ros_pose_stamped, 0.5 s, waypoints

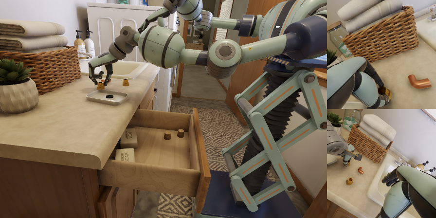R 633 -5 358, 0 0 -100, 100 0 0, 96, tips 15 -12 123, 21 106 124, 4 106 125, -13 107 122. L 813 174 197, 14 -14 -98, -96 -28 -9, 9, tips 15 -30 124, 15 -64 125, 6 -43 74, -10 -40 66. Camera 511 805 403, 6 -90 -42, -99 -10 7
right_pose: {position: {x: 0.6329, y: -0.0046, z: 0.3585}, orientation: {x: -0.708, y: -0.707, z: 0.000, w: 0.000}}
right_gripper: {position: 0.0960}
right_thumb: {thumb_x: 0.0149, thumb_y: -0.0120, thumb_z: 0.1231}
right_index: {index_x: 0.0211, index_y: 0.1056, index_z: 0.1242}
right_middle: {middle_x: 0.0039, middle_y: 0.1063, middle_z: 0.1253}
right_ring: {ring_x: -0.0126, ring_y: 0.1067, ring_z: 0.1216}
left_pose: {position: {x: 0.8130, y: 0.1739, z: 0.1971}, orientation: {x: 0.795, y: -0.599, z: 0.096, w: 0.014}}
left_gripper: {position: 0.0088}
left_thumb: {thumb_x: 0.0153, thumb_y: -0.0300, thumb_z: 0.1243}
left_index: {index_x: 0.0155, index_y: -0.0643, index_z: 0.1253}
left_middle: {middle_x: 0.0062, middle_y: -0.0433, middle_z: 0.0744}
left_ring: {ring_x: -0.0099, ring_y: -0.0401, ring_z: 0.0659}

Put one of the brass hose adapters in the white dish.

right_pose: {position: {x: 0.6327, y: -0.0048, z: 0.3586}, orientation: {x: -0.708, y: -0.707, z: 0.000, w: 0.000}}
left_pose: {position: {x: 0.8130, y: 0.1730, z: 0.2057}, orientation: {x: 0.795, y: -0.599, z: 0.097, w: 0.014}}
left_gripper: {position: 0.0000}
left_thumb: {thumb_x: 0.0162, thumb_y: -0.0435, thumb_z: 0.1205}
left_index: {index_x: 0.0173, index_y: -0.0506, index_z: 0.1216}
left_middle: {middle_x: 0.0063, middle_y: -0.0434, middle_z: 0.0703}
left_ring: {ring_x: -0.0099, ring_y: -0.0401, ring_z: 0.0618}
